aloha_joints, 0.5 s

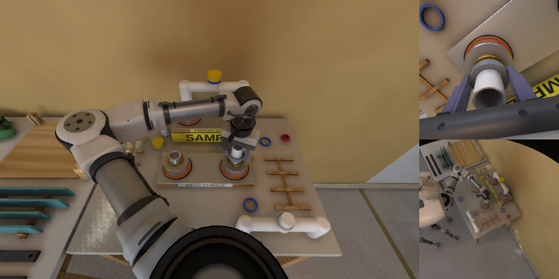R joints -57 96 89 125 -95 -88 -52, 634 -41 913, 0 0 -100, 28 96 0, 57. Torso joints 631. Base. Camera 247 9 1420, 66 8 -75, 11 -99 0
[-0.988, 1.673, 1.553, 2.178, -1.661, -1.528, -0.908, 0.52, 0.631, 0.000, 0.000, 0.000]

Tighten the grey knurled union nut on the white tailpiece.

[-0.980, 1.633, 1.530, 2.176, -1.639, -1.573, 0.311, 0.47, 0.630, 0.000, 0.000, 0.000]
